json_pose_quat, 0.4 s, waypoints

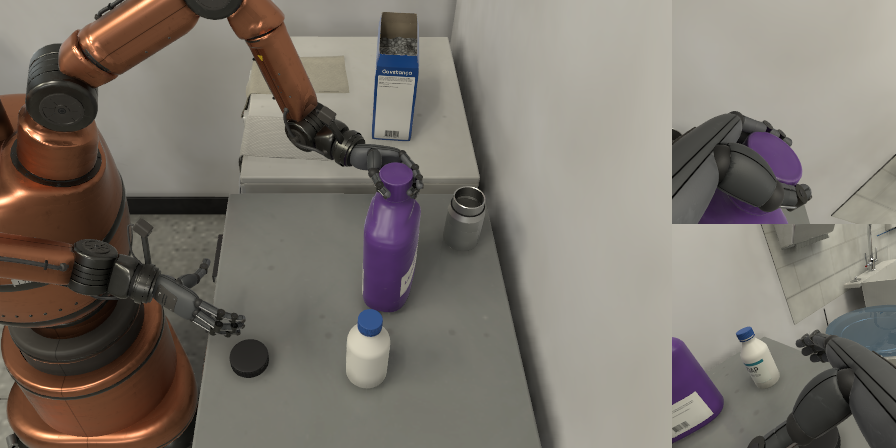R 297 456 166, -47 80 -37, 86 50 -1, 81, tips 13 -29 92, 18 107 91, 3 108 93, -10 109 90. L 175 739 281, 96 26 -8, 26 -97 0, 35, tips 8 -15 105, 17 -70 107, 3 -55 105, -11 -64 102. Camera 953 620 1033, -68 1 -73, 1 100 1
{"right": {"position": [0.297, 0.456, 0.166], "rotation": [0.488, -0.414, -0.717, -0.277], "gripper": 0.081, "thumb": [0.013, -0.029, 0.092], "index": [0.018, 0.107, 0.091], "middle": [0.003, 0.108, 0.093], "ring": [-0.010, 0.109, 0.090]}, "left": {"position": [0.175, 0.739, 0.281], "rotation": [0.087, -0.729, -0.098, -0.672], "gripper": 0.035, "thumb": [0.008, -0.015, 0.105], "index": [0.017, -0.070, 0.107], "middle": [0.003, -0.055, 0.105], "ring": [-0.011, -0.064, 0.102]}}

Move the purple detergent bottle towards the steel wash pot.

{"right": {"position": [0.297, 0.454, 0.167], "rotation": [0.489, -0.414, -0.716, -0.278], "gripper": 0.080, "thumb": [0.013, -0.029, 0.091]}, "left": {"position": [0.175, 0.737, 0.275], "rotation": [0.086, -0.734, -0.097, -0.667], "gripper": 0.021, "thumb": [0.015, -0.043, 0.099], "index": [0.017, -0.057, 0.107], "middle": [0.004, -0.043, 0.100], "ring": [-0.011, -0.061, 0.102]}}
